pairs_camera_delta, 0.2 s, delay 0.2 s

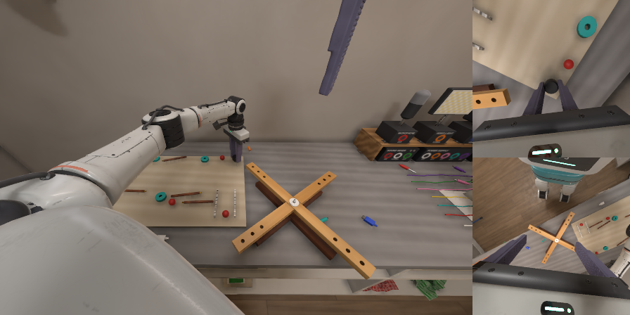R 170 -65 161, 0 76 64, -81 -37 44, 128. L -2 0 765, 0 77 64, -59 -52 62, 34. Base. Head 36 40. Camera 528, 0 -76 -64

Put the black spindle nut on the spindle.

R: position x=+0 y=+0 z=+0 | L: position x=+20 y=-17 z=-52 rotation rx=+0.3 ry=-7.0 rz=-6.0 grip=-34 | base forward=+0 left=+0 turn_left=+0.0
